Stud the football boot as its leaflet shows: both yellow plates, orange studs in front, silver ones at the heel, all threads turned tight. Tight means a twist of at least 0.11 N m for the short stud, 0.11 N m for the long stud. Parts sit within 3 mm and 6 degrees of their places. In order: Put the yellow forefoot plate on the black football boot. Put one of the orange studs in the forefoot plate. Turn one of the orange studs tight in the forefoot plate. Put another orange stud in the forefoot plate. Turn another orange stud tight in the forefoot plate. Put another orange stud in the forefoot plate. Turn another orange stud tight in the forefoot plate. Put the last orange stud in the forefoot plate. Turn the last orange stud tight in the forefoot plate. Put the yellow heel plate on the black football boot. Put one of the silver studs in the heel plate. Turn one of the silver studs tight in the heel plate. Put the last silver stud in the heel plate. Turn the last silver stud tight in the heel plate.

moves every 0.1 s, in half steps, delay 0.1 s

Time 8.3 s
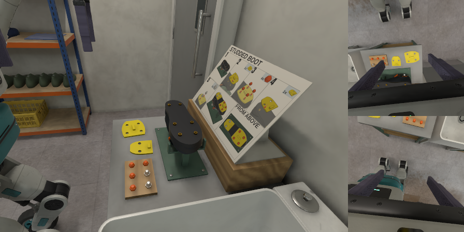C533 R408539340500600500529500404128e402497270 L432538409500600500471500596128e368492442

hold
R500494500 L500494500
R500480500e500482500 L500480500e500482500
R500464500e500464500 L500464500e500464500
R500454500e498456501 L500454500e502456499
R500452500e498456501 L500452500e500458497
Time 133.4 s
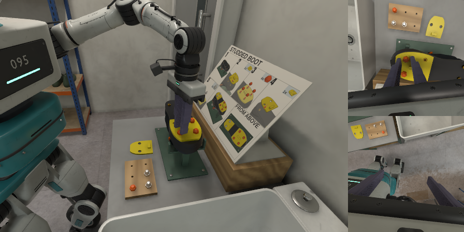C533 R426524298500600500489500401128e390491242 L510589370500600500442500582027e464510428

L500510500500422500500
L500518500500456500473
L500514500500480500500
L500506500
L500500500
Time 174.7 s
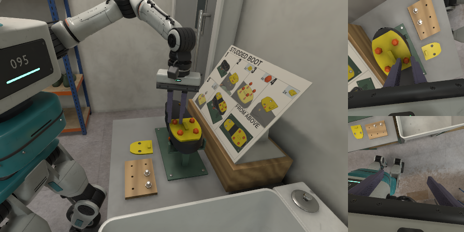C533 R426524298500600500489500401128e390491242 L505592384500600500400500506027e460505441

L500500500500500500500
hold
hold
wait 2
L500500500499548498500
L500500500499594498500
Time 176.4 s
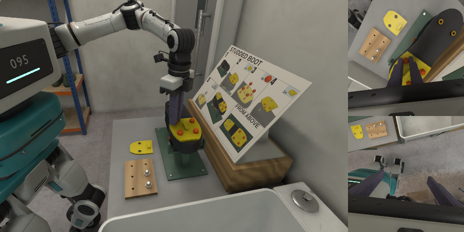C533 R426524298500600500489500401128e390491242 L505592384500600499561500579017e463516446

L500500500500612500500
L500500500500612500500e502510503
L500500500500610500500
L500500500499610498500
L500500500499610498500e501510504
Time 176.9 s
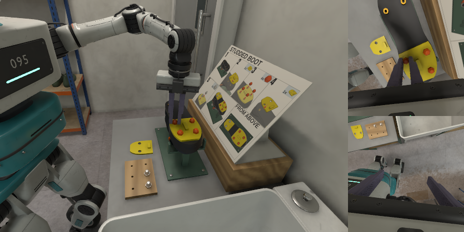C533 R426524298500600500489500401128e390491242 L505592384500600500599500485017e464520446

L500500500499610498500
L500500500500610500500
L500500500500612500500e501508502
L500500500499612498500
L500500500499602498500
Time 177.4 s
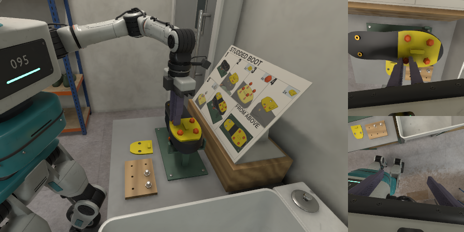C533 R426524298500600500489500401128e390491242 L505592384500600500534500406017e464523447

L500500500500564500500
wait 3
L500500500500502500510
L500500500500502500507
hold
hold
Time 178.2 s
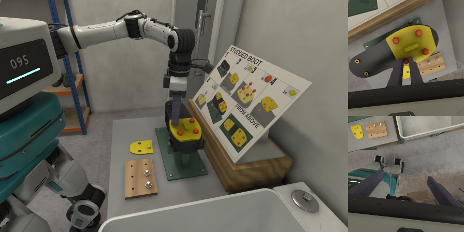C533 R426524298500600500489500401128e390491242 L505592384500600500497500400017e464525447

hold
hold
L498486501e497486500
L496462501
L479446508500500500524
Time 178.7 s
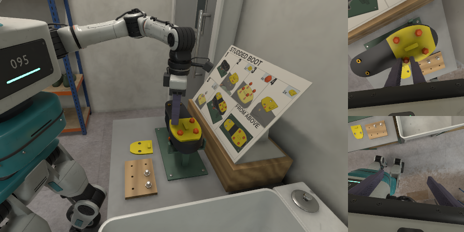C533 R426524298500600500489500401128e390491242 L505589384500600500496500400024e464524447

L455446520500498500500
L437462528500494500500
L430490533500492500500e470492554
L433528531500490500500e471504553
L441566525501486502500e480522544
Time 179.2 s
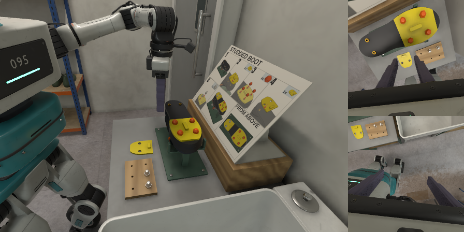C533 R426524298500600500489500401128e390491242 L491581391501600499501499400048e458519457

L455594520500484503500e489536533
L471606511500484503500e498540518
L482608506501488502500
L491606504500490500500
L495592503
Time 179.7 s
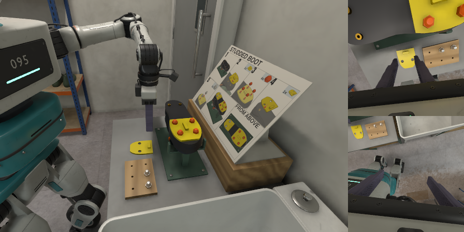C533 R426524298500600500489500401128e390491242 L481608394500600500514500401048e456528464

L497570502500498500500
L499542498500498500500
L499518498
hold
hold
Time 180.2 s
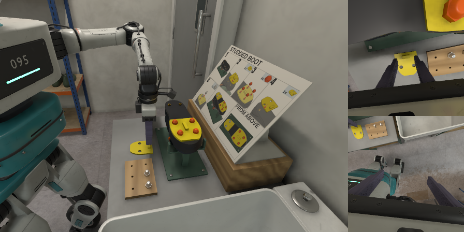C533 R426524298500600500489500401128e390491242 L481622395500600500517500401048e457536464

hold
L502518499
L502536499
L500538500e503510498
L500530500
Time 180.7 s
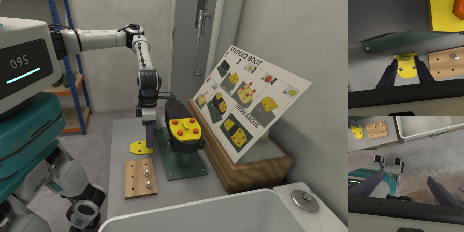C533 R426524298500600500489500401128e390491242 L481627395500600500517500401048e458538463

L502522499
L500516500
L500508500
hold
hold
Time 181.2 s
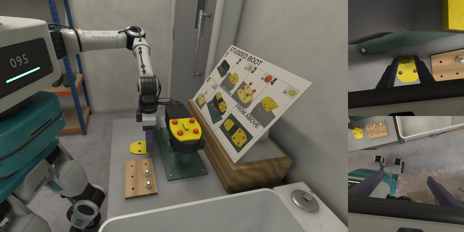C533 R426524298500600500489500401128e390490241 L481631395500600500517500401048e459540462

L500500500500498500460
L500500500500498500460
L500500500500500500460
hold
L500500500500500500462
hold
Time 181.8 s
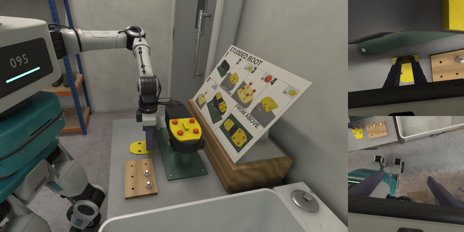C533 R426524298500600500489500401128e390490241 L481631394500600500517500401027e459540462

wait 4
L500480500
L500458500
L498430501
L500408500
L501392502e489448505
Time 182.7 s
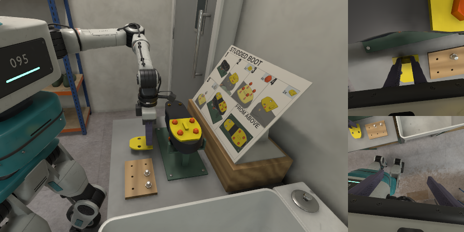C533 R426524298500600500489500401128e390490241 L481622395500600499517499402027e457536464

L500386500e487448507
L501396502e490458503
L502414503e491464501
L505442504501494502500e494474499
L508464504500482500500e496482498
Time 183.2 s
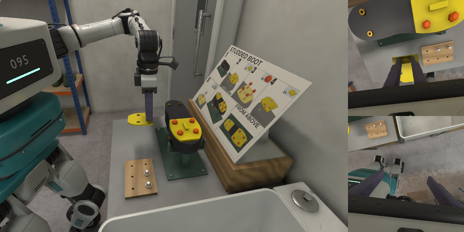C533 R426524298500600500489500401128e390491242 L481594395500600499517499401027e454524466

L510476503500454500500e498486497
L508480504500426500500e496486498
L509482506500408500500e494484499
L512480506500396500500e494482499
L513482508500392503500e496482498
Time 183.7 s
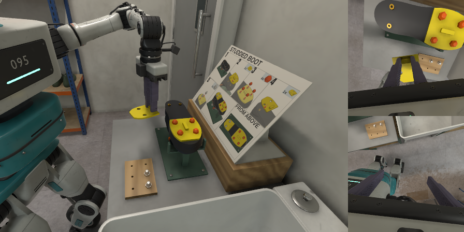C533 R426524298500600500489500401128e390491242 L484586396501600500565499424027e453519465

L516484508501392502500e496484498
L516488508500392500500e495482496
L516488508500392500500
L517490510500390500500
L518492512500390500500e496488498
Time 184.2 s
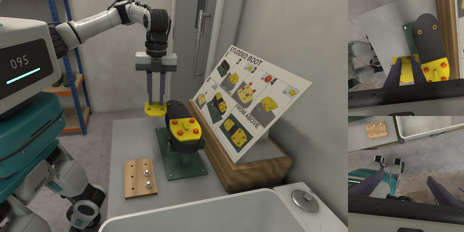C533 R426524298500600500489500401128e390491242 L488582399500600499598500518027e451515465

L520494510500392500500e495484496
L520494510500392500500e497484495
L520498510498392501500e497486495
L520498510498390501500e497486495
L520500510500390500500e498488494
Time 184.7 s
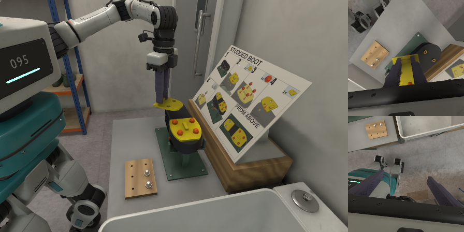C533 R426524298500600500489500401128e390491242 L493580402500600499533501595027e450511464

L520500510500392500500e498488494
L518502512500392500500e498490494
L520504510500392500500e498488494
L520504510500392500500e499488491
L518506512500390500500e499488491
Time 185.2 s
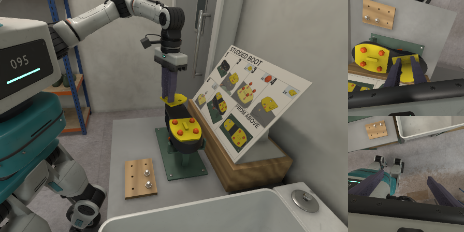C533 R426524298500600500489500401128e390491242 L499581405500600499434500575027e450507462

L520506510500392500500e500490493
L520506510500398500500e501490492
L517510510500420500500e501494492
L517512510499446498500e503498493
L520516510500472500500
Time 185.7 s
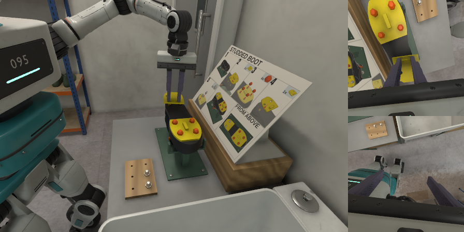C533 R426524298500600500489500401128e390491242 L504583408500600499401500489027e450505459

L520522510
L512526506
L504522502500500497500
L500512500
L500504500500500500500
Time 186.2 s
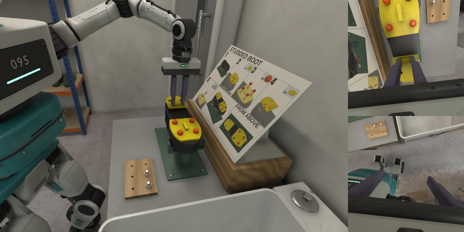C533 R426524298500600500489500401128e390491242 L508589410500600499403500477027e452507459

hold
hold
L497502500
L497502500500498500500
L499506498
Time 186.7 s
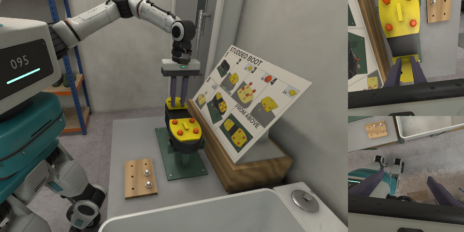C533 R426524298500600500489500401128e390491242 L508589410500600499403500477027e452507459

L500508500
L500508500
L500508500
L500508500
L500506500
